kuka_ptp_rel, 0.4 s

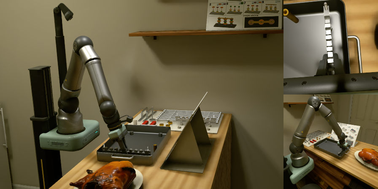R joints 28 25 -8 123 44 22 -76, 464 -234 45, 35 1 -94, 3 -100 0, 13. Torso joints 496. Base. Camera 1052 -1711 690, -31 92 -23, 95 31 -4

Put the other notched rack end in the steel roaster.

PTP_REL {A1 -1.16, A2 -1.25, A3 -1.33, A4 -0.13, A5 -1.53, A6 1.27, A7 1.77}
GRIP(25.7)
